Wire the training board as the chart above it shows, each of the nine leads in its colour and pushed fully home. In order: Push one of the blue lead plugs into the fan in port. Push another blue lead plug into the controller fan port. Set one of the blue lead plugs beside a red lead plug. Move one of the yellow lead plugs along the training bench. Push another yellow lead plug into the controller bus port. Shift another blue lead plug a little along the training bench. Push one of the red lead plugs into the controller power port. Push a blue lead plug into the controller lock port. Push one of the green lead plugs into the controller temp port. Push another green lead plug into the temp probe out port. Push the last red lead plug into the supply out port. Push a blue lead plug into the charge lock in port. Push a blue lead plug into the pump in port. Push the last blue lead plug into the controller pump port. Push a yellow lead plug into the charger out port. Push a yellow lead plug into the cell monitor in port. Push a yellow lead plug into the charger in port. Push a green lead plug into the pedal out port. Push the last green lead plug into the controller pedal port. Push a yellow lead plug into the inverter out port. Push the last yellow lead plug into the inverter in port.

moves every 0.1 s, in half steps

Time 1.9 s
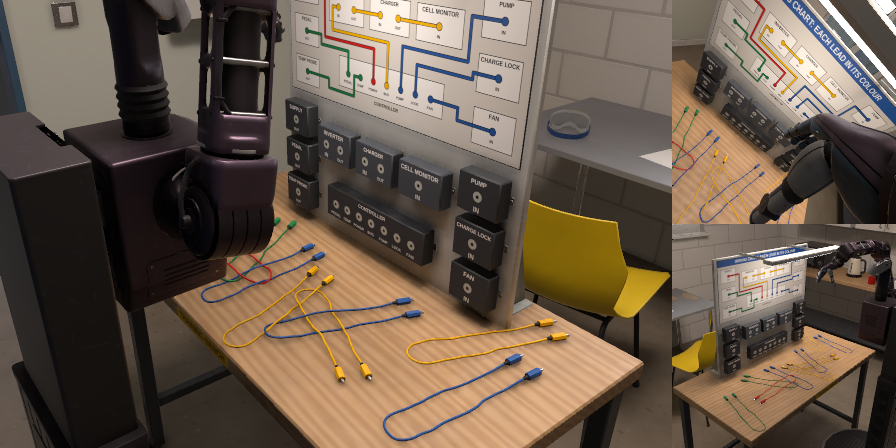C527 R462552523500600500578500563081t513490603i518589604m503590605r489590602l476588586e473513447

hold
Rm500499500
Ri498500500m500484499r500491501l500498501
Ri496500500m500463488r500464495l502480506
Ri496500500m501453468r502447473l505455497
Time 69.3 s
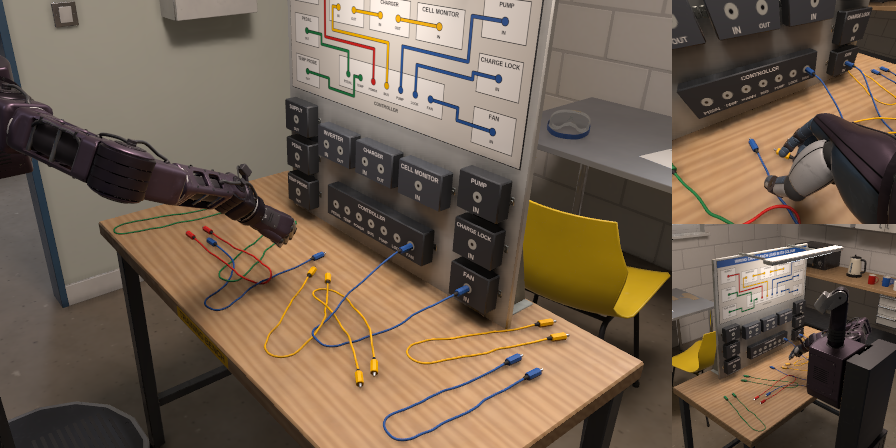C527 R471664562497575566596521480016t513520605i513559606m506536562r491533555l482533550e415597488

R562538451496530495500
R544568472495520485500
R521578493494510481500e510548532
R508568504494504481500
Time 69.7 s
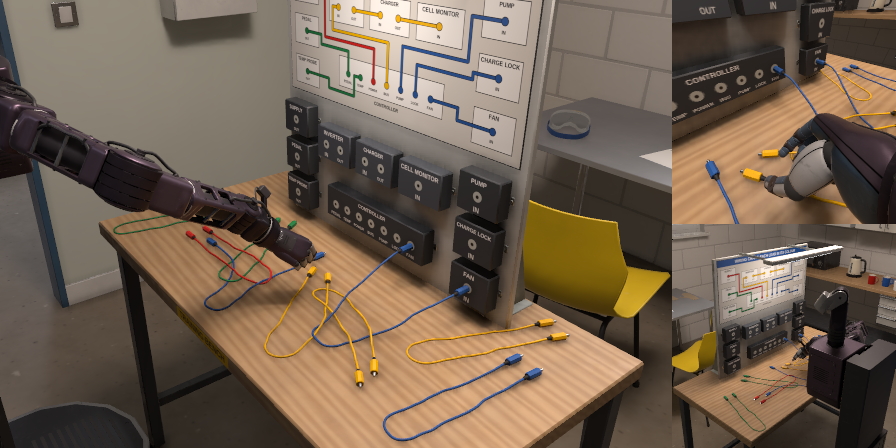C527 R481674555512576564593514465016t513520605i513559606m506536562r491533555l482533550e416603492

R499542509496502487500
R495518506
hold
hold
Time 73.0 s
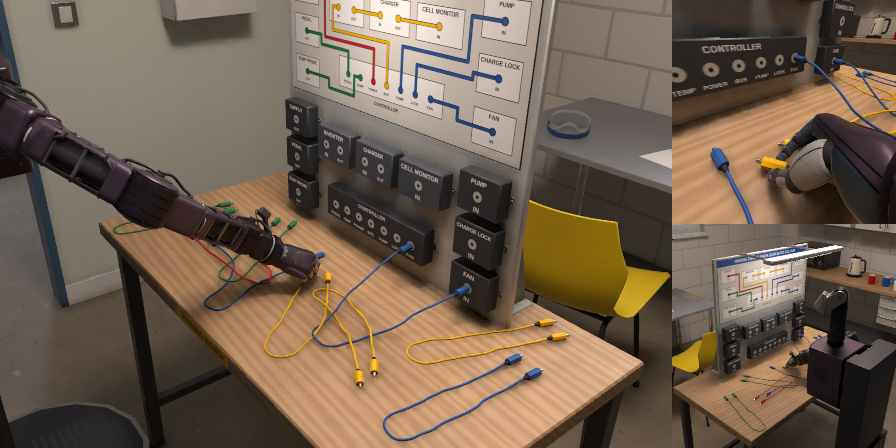C527 R484687565521577560594500467003t513528605i513550605m506537555r492533550l482533545e418616504

R444464507502486508500
R416464512505478511500t502512496i502489496m500501498r500501499l500501499
R396470509504470513500t502514495i502487495r500501499
R387478502503464510500t503517494i503484494r500501499
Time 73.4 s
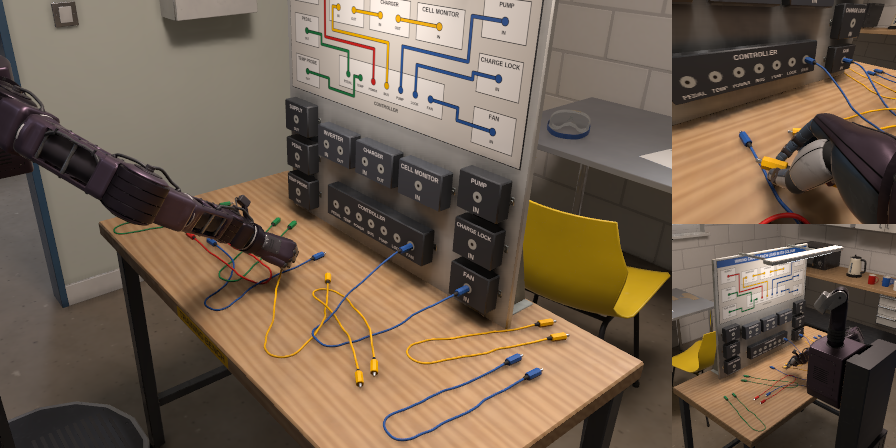C527 R469680567508577564598507480003t513528605i513549605m506537553r492535548l482534543e416609494

R386488491502458506500t502519492i503482492r500501499l500501500
R386496485501454504500t503521491i504480491
R386504477500454500500t503523490i504478489
R386512471501460496500l500501499
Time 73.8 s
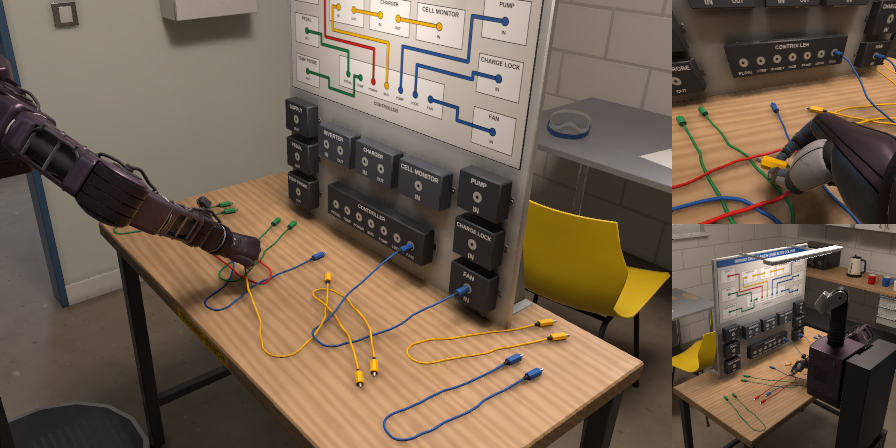C527 R450679565490576564599509504002t514529604i513549605m506538553r492536547l482534543e410605484

R390522463501466491500
R395532459503472489500i504479490
R417538467503478489500
R448540481504486492500
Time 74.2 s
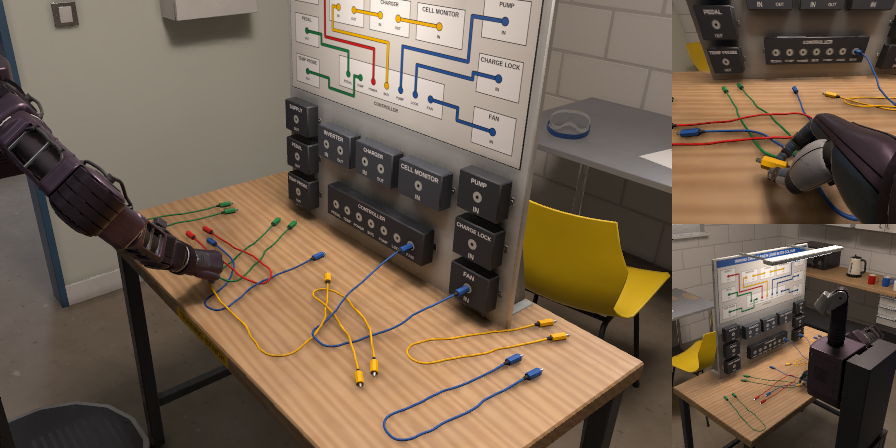C527 R427685556482577561596502527002t514529604i513549605m506538553r492536547l481535542e403605476

R477534493t502519492i503482492
Rt501512496i502489496r500501499
Rt502510497i499490496
Ri496490496
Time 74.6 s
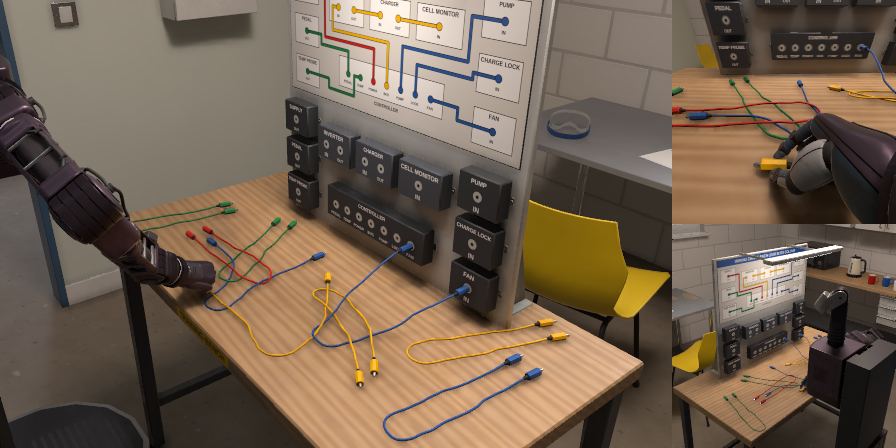C527 R424689555481576562596500529003t512529604i515550605m506538553r492536547l481535542e403608477

Rt505510497i499490496
hold
hold
R501500504
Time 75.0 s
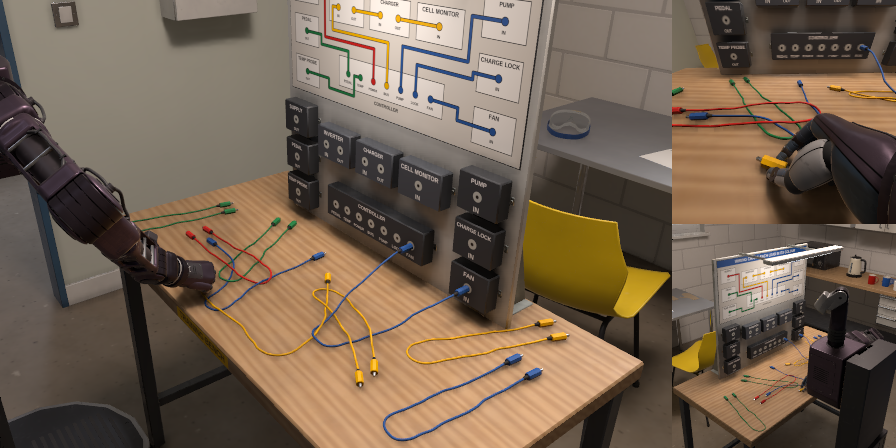C527 R424689555481576562596500530003t515528604i513550605m506538553r492537546l481535542e403608477

hold
hold
hold
Rt500508498i501493498
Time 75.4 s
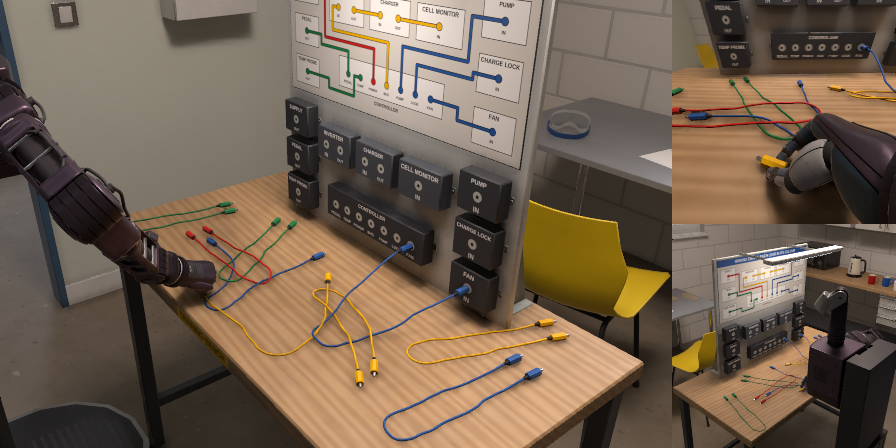C527 R424689555481576562596500530003t515528604i513550605m506538553r492537546l481535542e403608477

Rt500503499i500498499
Rt500499500i500501500
Rt501497500i500503500
Rt501495500i500504500
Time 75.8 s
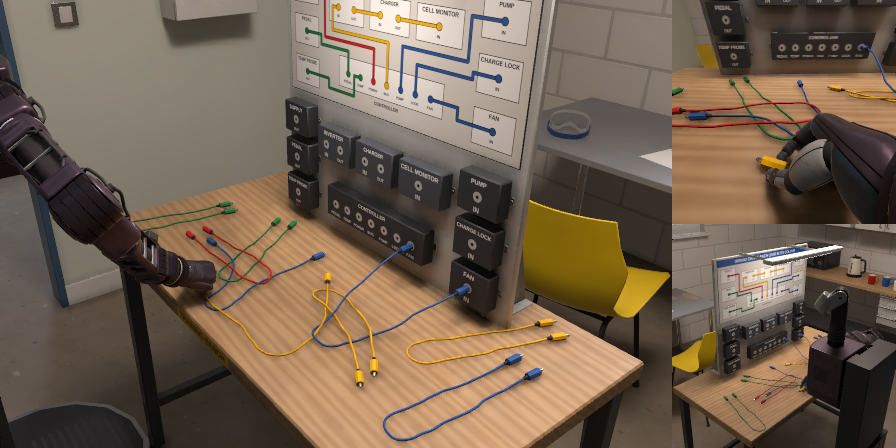C527 R424689555481576562596500530006t515526605i513552605m506538553r492537546l481535542e403608477

Rt499493500i500507500m500499504r500498503l500499503
Rt498495500r500499503l501497503
Rt498498500m500500505r500498506l500499504
Rt498499500m499500505r500499503l501498503
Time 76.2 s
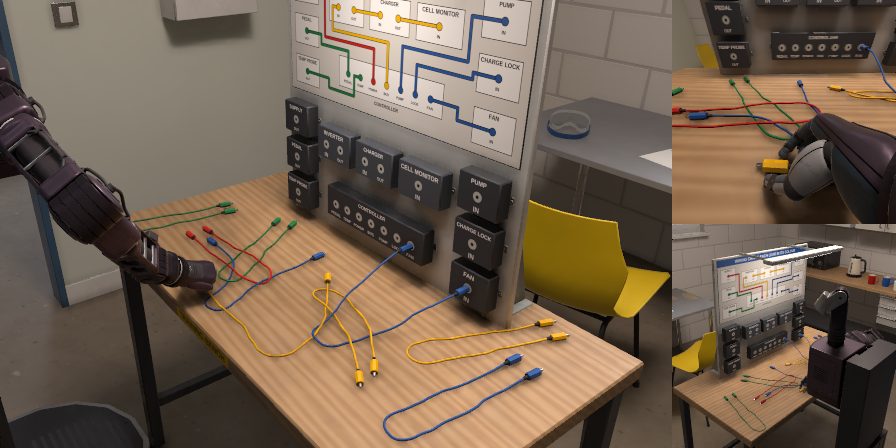C527 R424689555481576562596500530015t514520605i513558605m506537557r492535550l482533545e403608477

Rm499500505r500498503
R499496503t499500500r500499502l501499502
R499474503m500500502
R499448503r500500502
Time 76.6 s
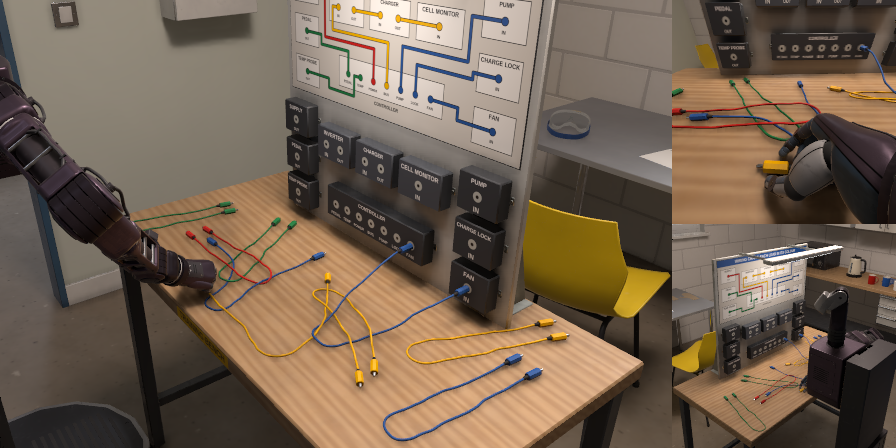C527 R424688555481576562596500529015t513520605i513559605m505536562r492533554l482532548e403607476

R499420503l500500501
R499406503
R499406503r500501501
R499420503l500501501
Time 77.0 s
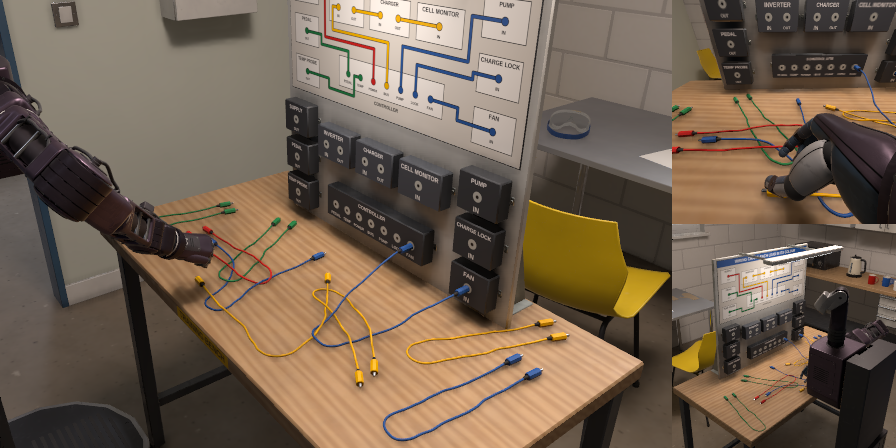C527 R424671555481577562596500529015t513520605i513559605m505536562r492533555l482532549e401595472

R499452503
R499478503
R499496504
hold
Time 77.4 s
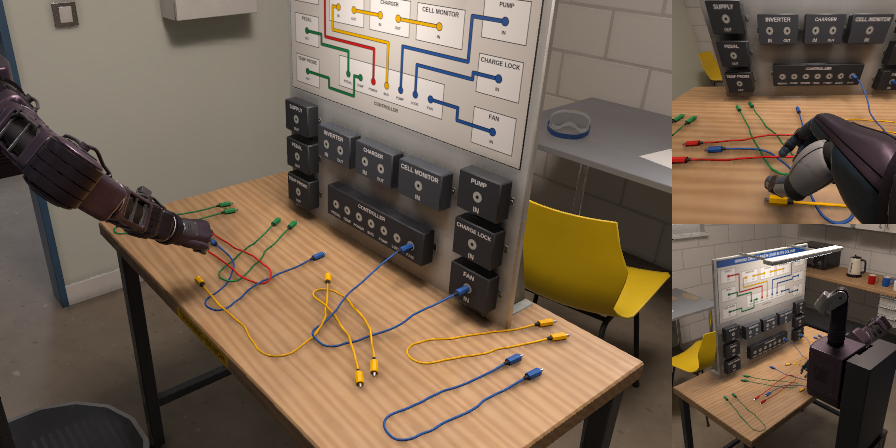C527 R424665555481576562596500529015t513520605i513559605m505536562r492534556l482533550e400590470

hold
B503497500
B511490500
B523480500
